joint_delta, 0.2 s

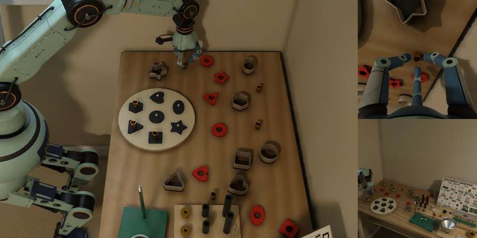R joints -24 37 69 -6 63 -44, 543 244 838, 1 0 -100, 33 94 0, 31, tips 0 -24 146, 21 12 147, -20 12 146. Torso joints 143. Base. Camera 503 -876 1987, 1 60 -80, 100 -2 0

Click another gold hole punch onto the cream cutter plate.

R502508508499484500487t500508500i492495500m506495500
